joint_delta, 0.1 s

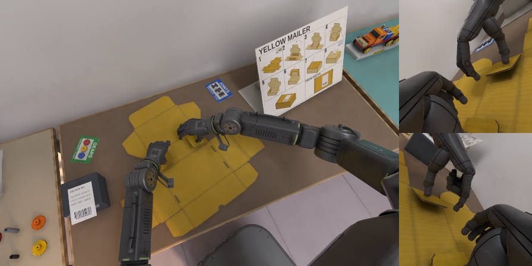R joints 34 28 -52 79 60 -31 -21, 579 -60 40, 21 23 -95, 64 70 31, 50, tips 12 8 105, 18 70 106, 3 71 105, -10 71 102, -23 72 92. L joints 29 20 -42 78 54 -37 -26, 580 39 42, 22 -23 -95, -64 70 -32, 31, tips 12 -9 105, 13 -70 106, 5 -36 63, -8 -33 56, -18 -32 50. Torso joints 772. Base. Camera 245 107 793, 39 -25 -89, -58 -81 -3

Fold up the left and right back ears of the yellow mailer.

R486480505480462521524497t501502500i500501500m500500500r500500500l500501500 L488483502478475528511499t500499500i500500500m500500500r500500500l501500500 B500500500
